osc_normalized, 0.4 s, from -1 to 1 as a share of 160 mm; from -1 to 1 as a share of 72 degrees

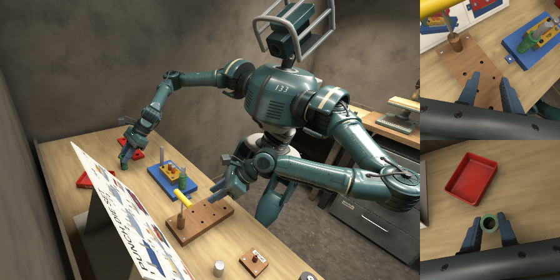R 590 -271 53, 59 -1 -81, -2 -100 0, 27. L 450 116 98, 40 -47 -79, -76 -65 0, 36. Base. Camera 832 463 594, -60 -62 -50, -76 64 11

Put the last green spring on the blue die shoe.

[-0.140, 0.107, 0.353, 0.000, 0.001, 0.032, 1.00, 0.000, 0.000, 0.000, 0.000, 0.000, 0.000, 0.35, 0.000, 0.000, 0.000]
